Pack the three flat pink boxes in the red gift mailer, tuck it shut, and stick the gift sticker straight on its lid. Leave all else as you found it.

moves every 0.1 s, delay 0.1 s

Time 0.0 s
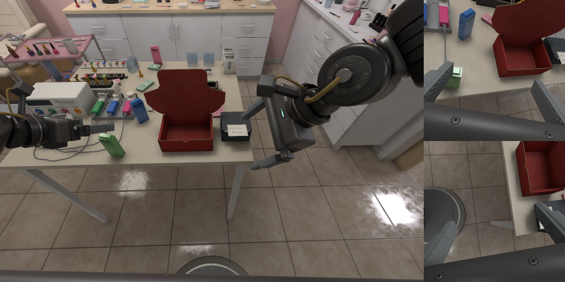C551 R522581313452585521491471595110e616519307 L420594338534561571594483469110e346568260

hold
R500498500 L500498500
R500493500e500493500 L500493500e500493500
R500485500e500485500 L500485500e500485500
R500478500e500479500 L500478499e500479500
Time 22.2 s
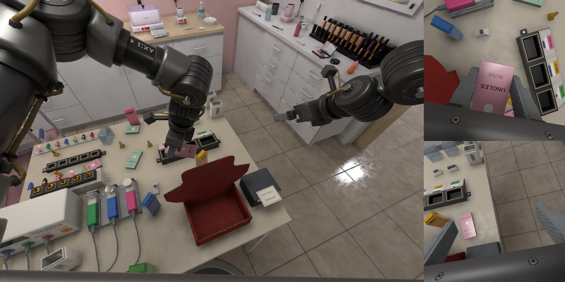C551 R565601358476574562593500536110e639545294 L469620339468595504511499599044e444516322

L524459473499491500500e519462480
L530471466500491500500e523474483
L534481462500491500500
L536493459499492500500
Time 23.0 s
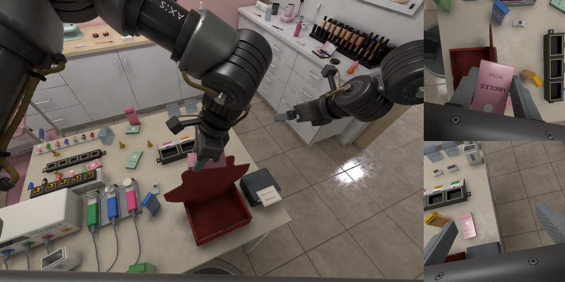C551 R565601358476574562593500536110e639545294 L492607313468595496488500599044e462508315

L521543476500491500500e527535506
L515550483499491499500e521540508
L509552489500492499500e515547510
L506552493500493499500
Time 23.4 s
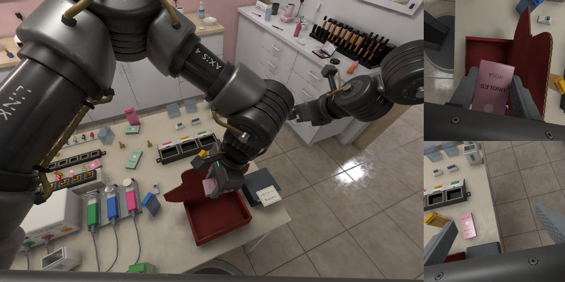C551 R564601358476574562593500536110e639545294 L502626302468594491474500597044e475527318

L504549494500494500500
L504544495500495500500
L504539495500495500500
L504533496501496499500e503532502
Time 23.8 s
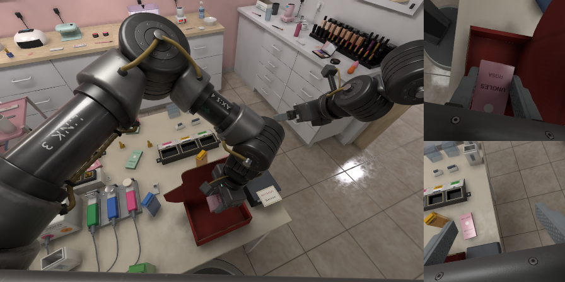C551 R565601358476574562593500536110e639545294 L504643300469594489467500594044e478540319

L503527496501496499500e500531502
L501516498e498522503
hold
hold
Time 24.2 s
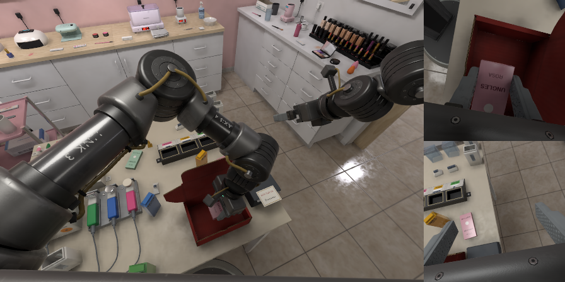C551 R565601358476574562593500536110e639546294 L505655298470595488462500592044e479553320

hold
hold
L494511502
L489523504
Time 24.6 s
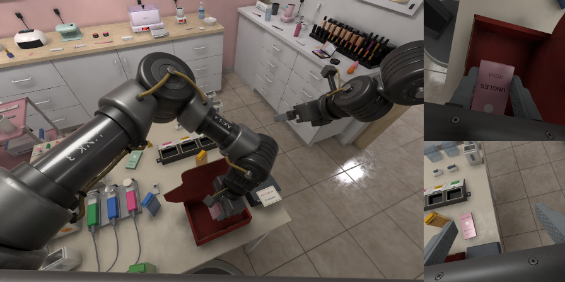C551 R565601358476574562593500536110e639545294 L505655299470595488462500592044e478553320

L487535504
L488539503e491538501
L491540501
L494537499
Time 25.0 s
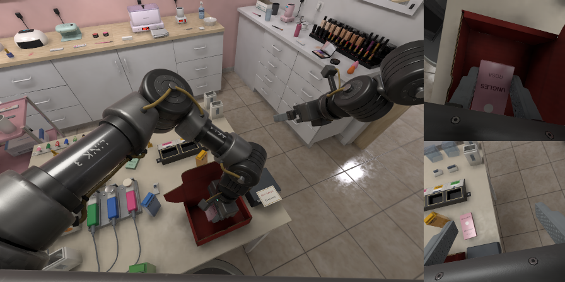C551 R565601358476574562593500536110e639545294 L501667300470595488462500592044e476563321

L496532499e497530495
L496527499e495530495
L496522500500500500500e494522496
L497516500e498515496
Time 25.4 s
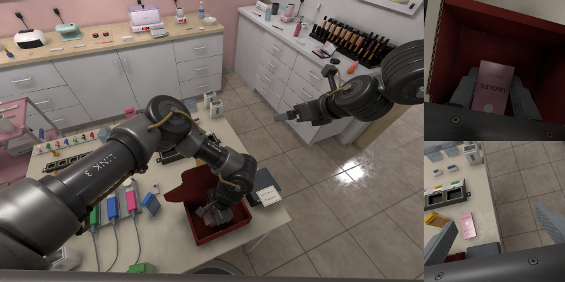C551 R564601358476574562593500536110e639545294 L498680300470594488462500592044e474577319

L498509500
hold
hold
hold
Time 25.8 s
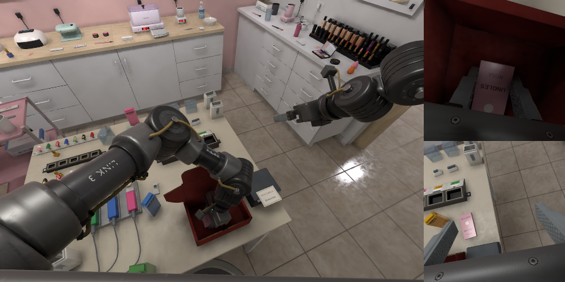C551 R565601358476574562593500536110e639546294 L498685300470594487462500592044e473581318

hold
L500500500500500500519
hold
hold
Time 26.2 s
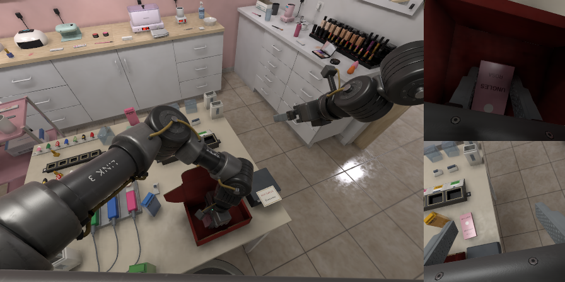C551 R565601358476574562593500536110e639546294 L498685300470594488462500592050e473581318

hold
hold
hold
R500500500500500500473 L502488500
L504474500
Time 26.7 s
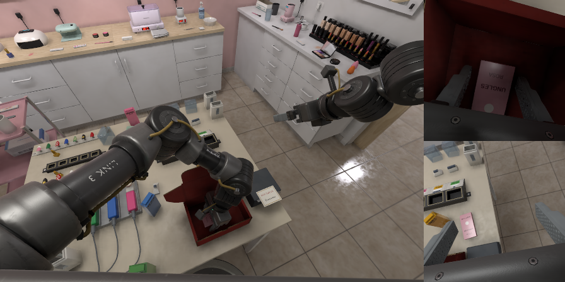C551 R565601358476574562593500536110e639546294 L498685300470594488462500592063e474581318

L505461501
L506455500
L510450499e505458506
L510448496e510450503
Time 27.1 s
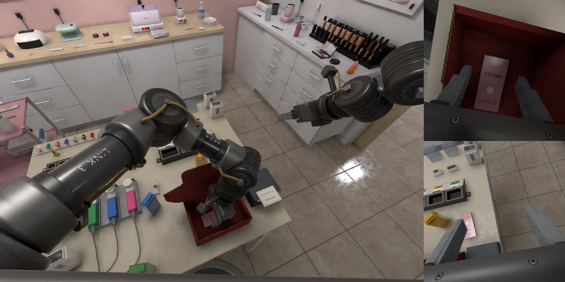C551 R565601358476574562593500536083e639546294 L500669300470595488462500592063e473572321

L495452489500501500500e497454505
L475460483500502500500e485456509
L458469480499502500500e474465510
L451474480499502500500e470474509
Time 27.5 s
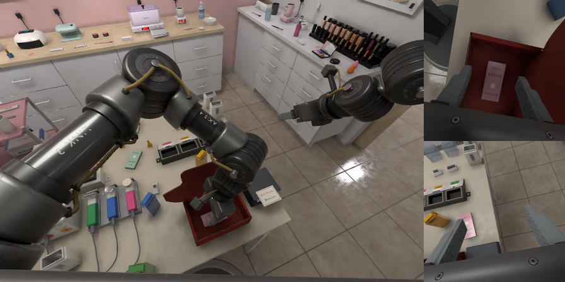C551 R564601358475574562593500536083e638546294 L496650295470595489464499593063e471553323

L449477480499502500500e466483509
R499500500 L449477481500503500500e467482508
R496504500499500500500 L448478484500503500500e466480506
R492509500498499499500 L449478489500504500500e468470503
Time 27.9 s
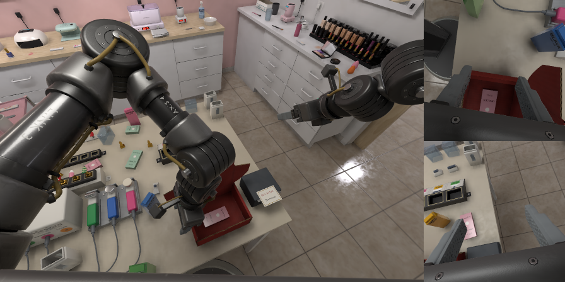C551 R564601358476574562593500536083e639546294 L476641287470595490467499594063e459543327

R489514501498499499500 L448481501499505500500e460468501
R486516502497499499500 L449483516499506499500
R484518502496499498500 L456489532500507499500
R482520502496499498500 L464494544500508499500
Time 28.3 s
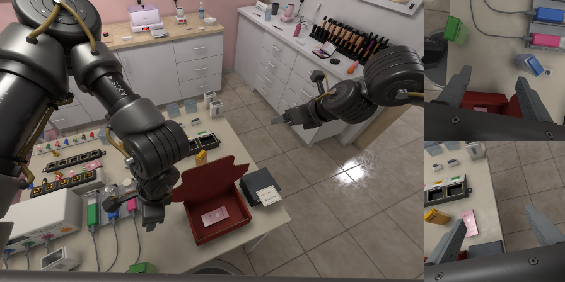C551 R560607358476577559593501537083e635547298 L455633290471595492474500597063e442531328

R481522503496499498500 L470499549500509499500
R481525502496499498500 L471502551500510498500
R480525502495498498500 L469505548501511498500e454499490
R480525502495498498500 L464507545501513498500
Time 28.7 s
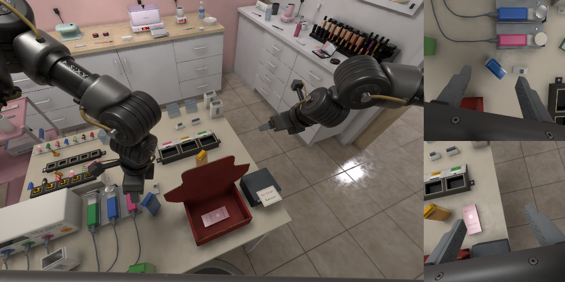C551 R551617359477582553592500539083e625551308 L441633311473596496489501599063e414528324

R479526502495498498500e476508517 L459510541501515498500e451510487
R478525502496499498500 L455512536501516497500
R478525502496499498500 L452514532501516497500
R478525501495498498500 L452515529500516497500
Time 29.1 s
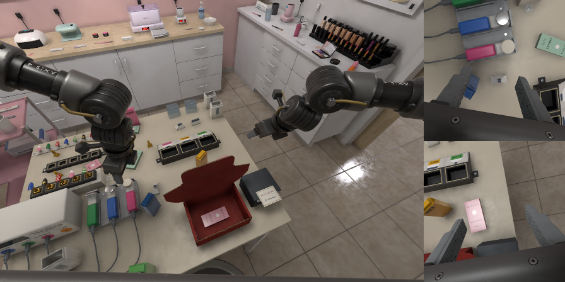C551 R543627360478585548591500541083e618554313 L426637325476597501507500600063e398532319

R479525501495498497500 L452515527500517497500e452521474
R480525502495499497500 L452515527500518497500e454523472
R479524502495499498500 L452515527500517497500e459525472
R479523502496498498500 L452515527500517497500e465524473
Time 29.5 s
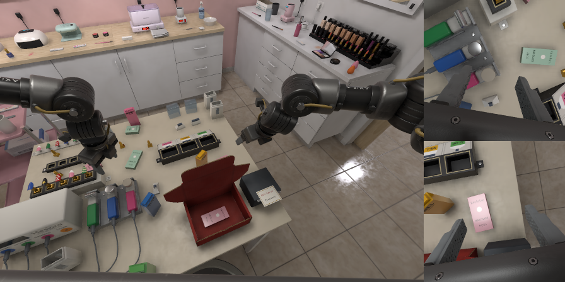C551 R535637361481589541590500543083e607560319 L406643336481598505531501595063e378539309

R480523502496498498500 L452515527500517497500e472524476
R481523502496499498500 L452515527499518498500e479523481
R482520502496499498500 L453515526499517498500e488516488
R483518502497499498500 L454514526499517498500
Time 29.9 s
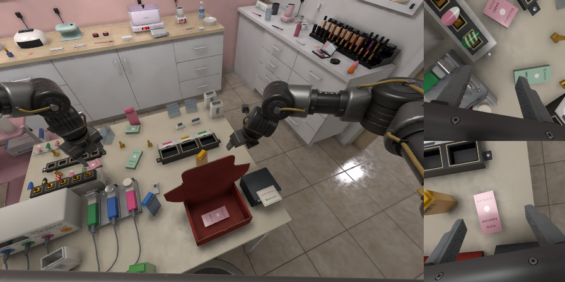C551 R526647362483592535589500545083e594566323 L384650348487599507554501584063e366550299

R485518501497499498500 L457513525499516498500e498514499
R485515502497499499500 L462511522499514498500
R487514501497499499500 L467511518499512498500
R489512501498499499500 L473509515499510499500
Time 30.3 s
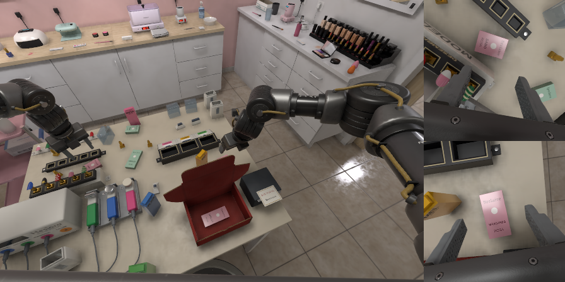C551 R520653363484594531589500546083e588568324 L369654356492599508568500573063e366553298

R493507500 L484504510500506500500
hold
R501500500500500500500
hold
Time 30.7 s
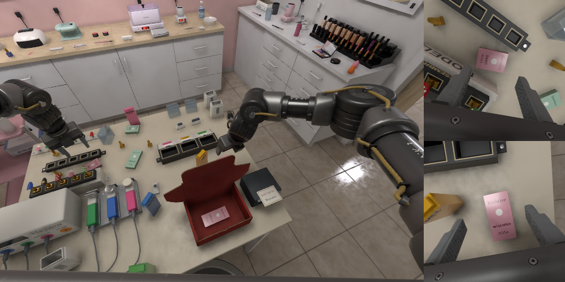C551 R517656362485594529588500547083e583570325 L363656359493599507574500568063e368555301

hold
R499511501 L498513501500500500525
R499524503 L497525501500499500500
R499535504 L496536501
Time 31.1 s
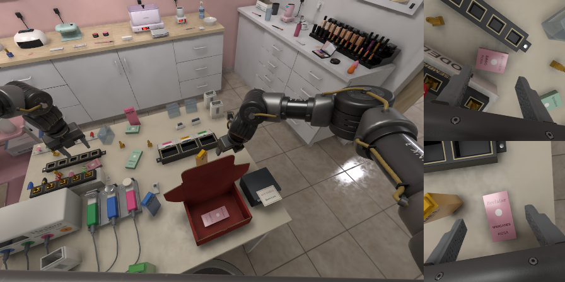C551 R517658363485594529588500547083e583571325 L363659360493599508574500568066e369556302

R498538506 L497538502500499500500
R498538505 L498539501500499500500
R498535504 L499535501
R498530504 L499530500
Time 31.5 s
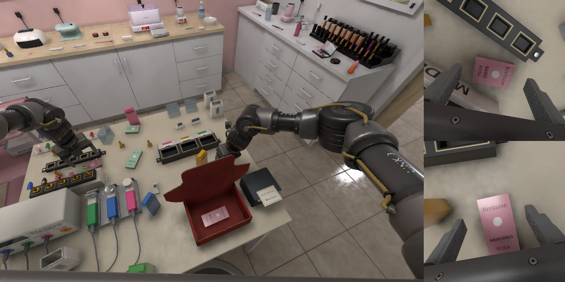C551 R517674365485595529588500547083e579580323 L362674360493599507572501569088e373567304

R498526503 L499526500
R499520503 L500521500
R499515502 L501516500
R499509501 L501509500
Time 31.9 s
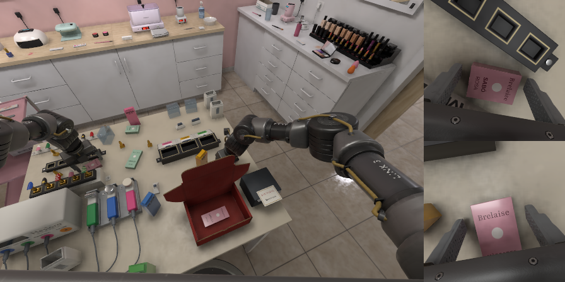C551 R516684367485595529588500547083e575587321 L361684360493599507572500569088e379576306

hold
hold
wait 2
R501500500500500500497 L500500500500500500497
hold
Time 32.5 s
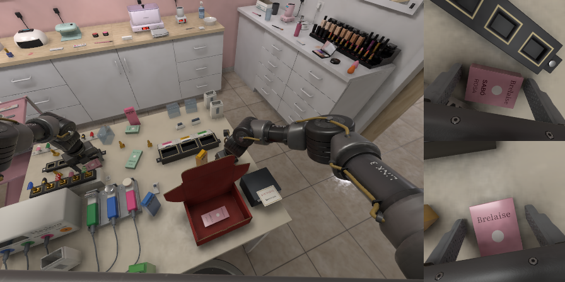C551 R516685367485595529588500547083e574589321 L361686360492599507572500569088e380578307

hold
R500500500500500500497 L500499500500500500497
hold
R500500500500500500497 L500499500500500500497
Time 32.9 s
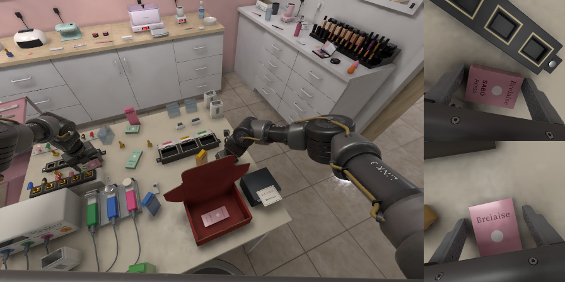C551 R516685367485595529588500547077e574589321 L361686360493599507572500569082e380578307

hold
R500499500500500500497 L500500500500500500497
hold
R500500500500500500497 L500500500500500500497
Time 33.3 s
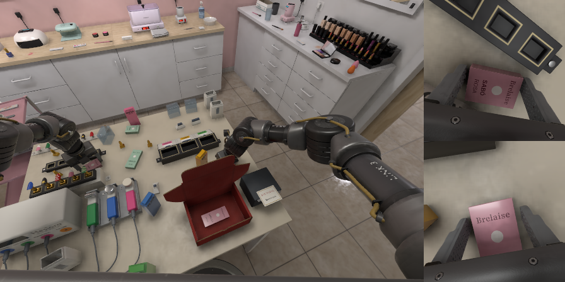C551 R516685367485595529588500547071e574589321 L361686360493599507572500569076e380578307

R500500499
R500500499500500500497 L500500499500500500497
hold
R500500500500500500497 L500500500500500500497
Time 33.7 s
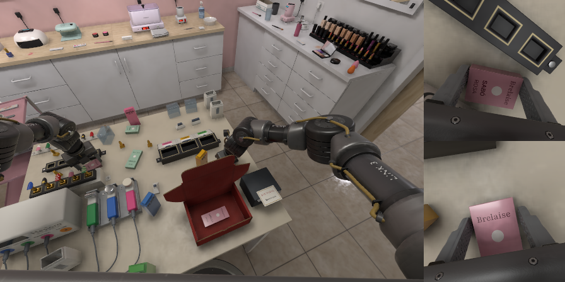C551 R516685367485595529588500547065e574589321 L361686360493599507572500569070e380578307

hold
R500500500500500500497 L501499500500500500497
hold
R500500500500500500497
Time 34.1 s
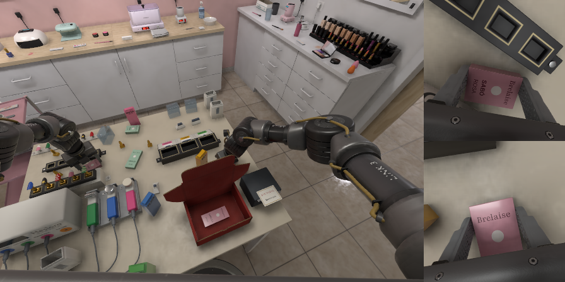C551 R516685367485595529588500547059e574589321 L361686360493599507572500569067e380579307

L500500500
R500500500500500500497
hold
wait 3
R501488498 L500487500
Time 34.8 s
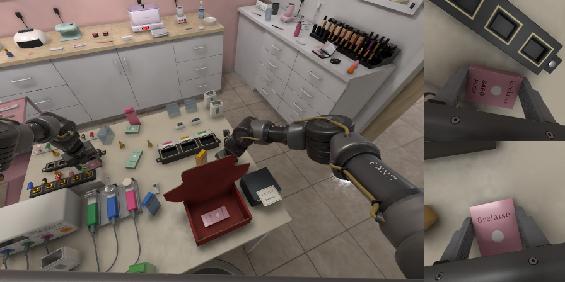C551 R516685367485595529588500547057e574589321 L361686360493599507572500569067e380579307

R502475496 L500474500
R504462495 L500460500
R504456492e515471507 L501453498
R505449493 L501446499
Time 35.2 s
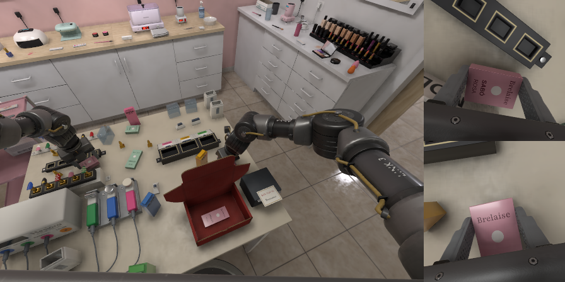C551 R516677365485595529588500547057e578584322 L362677360493599507572500569067e375571305

R504446493501500501500 L504444499501501500500
R506444495502501502500 L512445500502505502500
R506443496503501502500 L523449500503509503500e487464488
R507442499505502502500 L535458500505513504500e490469489
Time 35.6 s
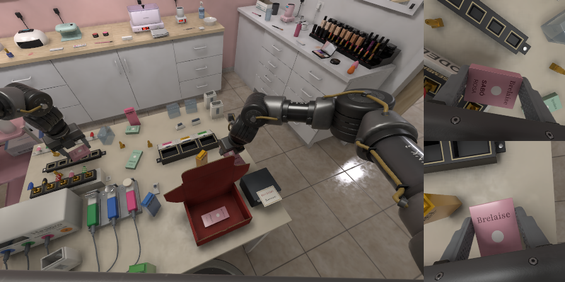C551 R519653363483593531589500546057e587568325 L365653360491599510575500566067e367553299

R508443500506502503500 L542467500507516505500
R511444500506502503500 L545475500508518505500
R514445500506502503500 L547478501508518504500
R521447500507503503500 L547478501508518504500
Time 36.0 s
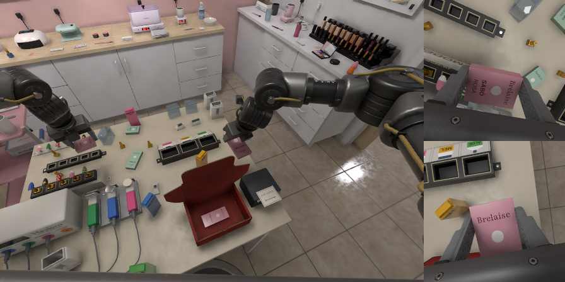C551 R522633363481590539590500544057e593558324 L379641361488597521587500550067e364547297

R528451499507503503500 L545477500509518504500
R536456499507502504500 L545475500509518503500e504486502
R541460498507502504500 L545473500509518502500
R545466497507502503500e545483473 L545472501509518501500
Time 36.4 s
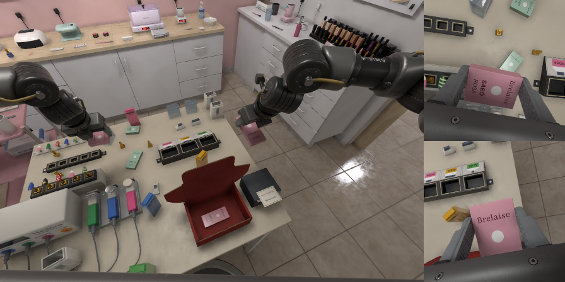C551 R535611362478584549591500541057e612545316 L400630361491592537597501523067e366540297

R547468498507503503500 L544471501509518501500
R546473498506502502500 L542470500510518500500
R542477497506502502500 L541469500510518499500
R538483497505502502500 L542468500509518499500
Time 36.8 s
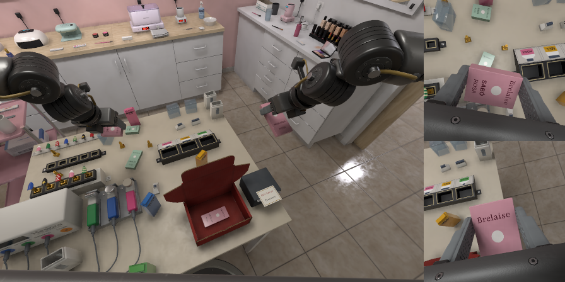C551 R551599362477579557593500538057e625541307 L415620361499587549600500501067e367537298

R533488498504502502500 L542468500509517499500e505487502
R521494499503501501500 L540469500509517498500e505488501
L536472500508516497500
L531475500507514497500
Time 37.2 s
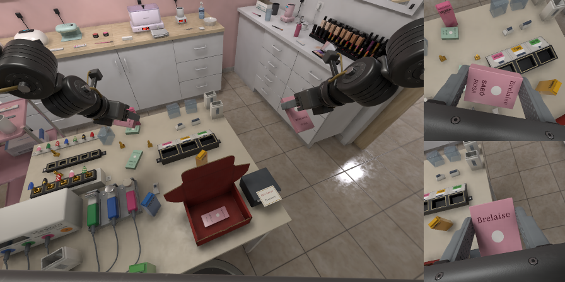C551 R564594361476574562593500536057e637542296 L432607361514580559597501477067e368532298

L525480500506511498500
R499500500 L515487500503507498500
L506495499501503499500
hold
